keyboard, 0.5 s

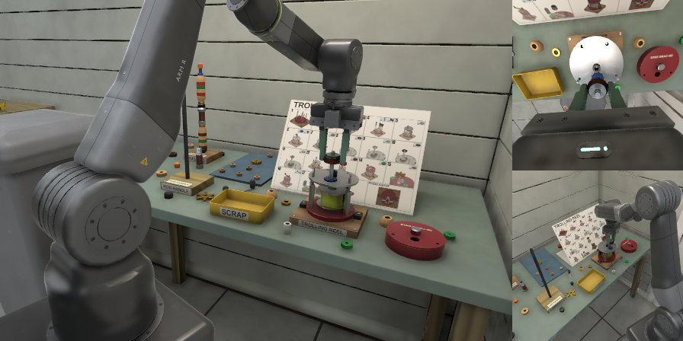R 185 240 794, 0 100 0, 90 0 -44, 38. Base. Camera 417, 1 33 94, 100 -2 0

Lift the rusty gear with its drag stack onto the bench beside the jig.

> d1 r12 x38
